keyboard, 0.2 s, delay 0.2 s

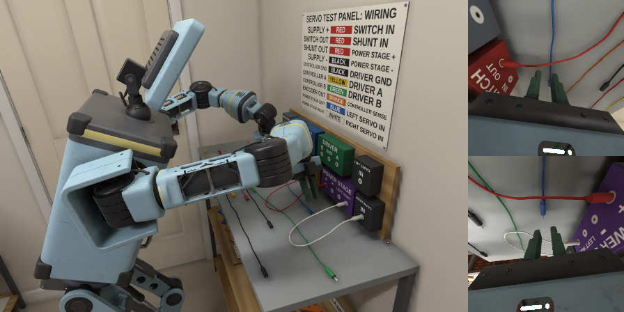R 212 525 801, 22 91 -35, 88 -3 48, 20. L 116 526 1170, 9 94 34, -99 11 -4, 20. Base. Camera 594, -3 41 91, 100 7 0

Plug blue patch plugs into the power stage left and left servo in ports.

R> a2 f2 w7 e4 L> a5 f1 w21 i1 q4 j2
